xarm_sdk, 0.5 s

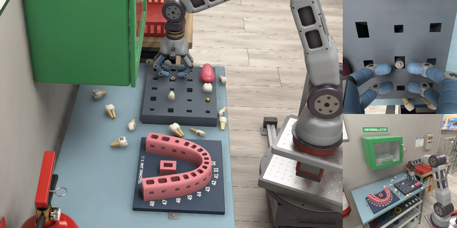R 432 -496 43, 0 0 -100, 37 -93 0, 25, tips 18 -21 130, 18 20 130, -18 20 130, -18 -20 130. Base. Camera 1925 143 1100, -73 -32 -60, -41 91 3
arm.set_servo_cartesian([431.6, -496.2, 42.9, 179.9, 0.2, 21.8])
arm.set_gripper_position(167)
arm.move_thumb(18.2, -21.1, 130.2)
arm.move_index(18.4, 19.7, 130.2)
arm.move_middle(-18.4, 19.6, 130.2)
arm.move_ring(-18.4, -19.7, 130.2)
base.move(0.0, 0.0, 0.0)

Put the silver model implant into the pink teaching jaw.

arm.set_servo_cartesian([432.0, -496.5, 31.5, 179.9, 0.2, 21.9])
arm.move_thumb(18.2, -20.5, 130.6)
arm.move_index(18.4, 19.8, 130.9)
arm.move_middle(-18.4, 19.8, 130.9)
arm.move_ring(-18.4, -19.9, 130.8)
